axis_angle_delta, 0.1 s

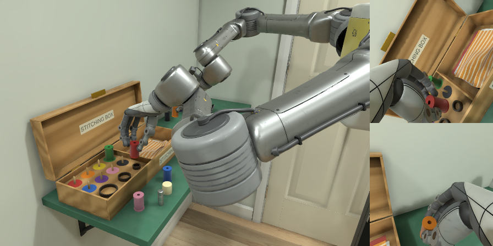R 647 -142 137, 40 24 -88, 62 -78 7, 21, tips 16 33 134, 25 70 135, 7 70 135, -11 65 132. L 649 187 131, 17 26 -95, -92 39 -6, 21, tips 16 -32 134, 25 -68 135, 6 -70 135, -11 -64 132. Base. Camera 296 808 498, 29 -87 -39, -95 -32 3

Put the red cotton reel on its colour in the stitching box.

right position: 0.0 0.0 0.0; gripper: 0.6; thumb: -0.1 0.8 -0.2; index: -0.1 -0.5 -0.1; middle: 0.0 -0.2 -0.1; ring: 0.0 0.0 0.0
left position: 2.2 2.9 0.0; rotation: -0.14 -0.12 -0.98 1.5; gripper: 0.5; thumb: -0.2 -1.0 -0.3; index: 0.0 0.2 -0.1; middle: 0.0 0.7 -0.3; ring: 0.0 0.0 0.0
base: 0.0 0.0 0.0
